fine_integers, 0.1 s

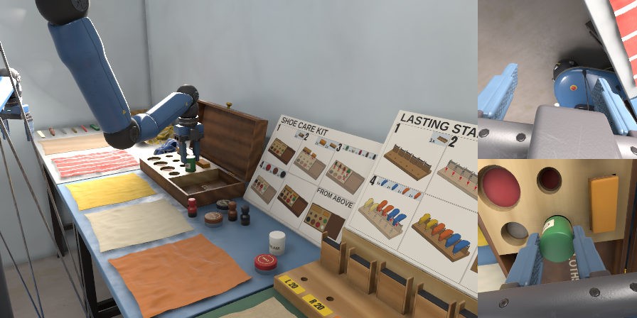R 517 -348 94, 0 0 -100, 71 -71 0, 38. L 519 339 138, 0 0 -100, 0 -100 0, 94. Base. Camera -808 -805 548, 93 20 -31, 21 -98 0
51663,-34759,9426,29014,12037,-38,3846,51854,33909,13842,-31415,-1,8,9400,0,0,0

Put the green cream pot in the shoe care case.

51684,-34759,9193,29024,12031,-67,3056,51853,33922,13838,-31414,-6,4,9400,-12,-5,-1
